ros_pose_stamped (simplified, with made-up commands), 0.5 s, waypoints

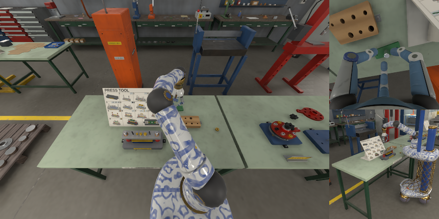R 595 63 999, -2 -1 -100, 72 70 -2, 35, tips 0 -26 146, 22 13 146, -22 13 147. Base. Head 0 50. Camera 17 152 1603, 65 0 -76, 0 -100 0
pose: {position: {x: 0.5949, y: 0.0625, z: 0.9991}, orientation: {x: -0.389, y: -0.921, z: 0.007, w: 0.005}}
gripper: {position: 0.0348}
thumb: {thumb_x: 0.0000, thumb_y: -0.0255, thumb_z: 0.1463}
index: {index_x: 0.0220, index_y: 0.0125, index_z: 0.1463}
middle: {middle_x: -0.0220, middle_y: 0.0126, middle_z: 0.1466}
base: {forward: 0.0000, left: 0.0000, turn_left: 0.000}
head: {pan: 0.001, tilt: 0.869}

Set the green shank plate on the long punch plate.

pose: {position: {x: 0.6634, y: 0.0541, z: 0.9381}, orientation: {x: -0.385, y: -0.923, z: 0.000, w: -0.001}}
gripper: {position: 0.0351}
thumb: {thumb_x: 0.0000, thumb_y: -0.0256, thumb_z: 0.1462}
index: {index_x: 0.0221, index_y: 0.0125, index_z: 0.1462}
middle: {middle_x: -0.0216, middle_y: 0.0121, middle_z: 0.1459}
head: {pan: -0.001, tilt: 0.869}
